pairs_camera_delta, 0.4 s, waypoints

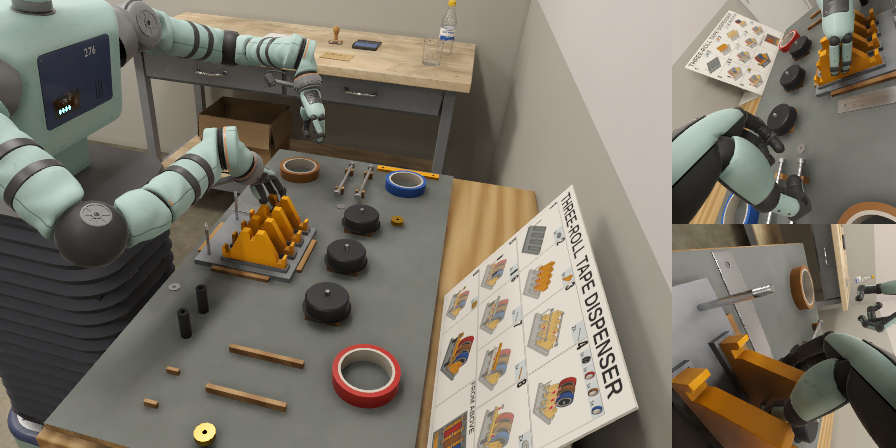R -119 -28 1062, 39 84 38, 24 -49 84, 19, tips 12 22 105, 21 54 105, 5 54 105. L -54 -190 1193, -3 86 51, -47 -46 75, 18, tips 13 -17 91, 14 -59 92, 5 -36 62. Base. Camera 621, 5 -84 -54

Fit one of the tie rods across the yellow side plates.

R: position x=+2 y=-31 z=-20 grip=+2 thumb thumb_x=+0 thumb_y=-1 thumb_z=+0 index index_x=+0 index_y=+2 index_z=+0 middle middle_x=+0 middle_y=+2 middle_z=+0 | L: position x=+28 y=+21 z=+24 rotation rx=-0.9 ry=-13.8 rz=-10.7 grip=-4 thumb thumb_x=+0 thumb_y=-4 thumb_z=-1 index index_x=+1 index_y=+3 index_z=+0 middle middle_x=+0 middle_y=+0 middle_z=+0 | base forward=+0 left=+0 turn_left=+0.0
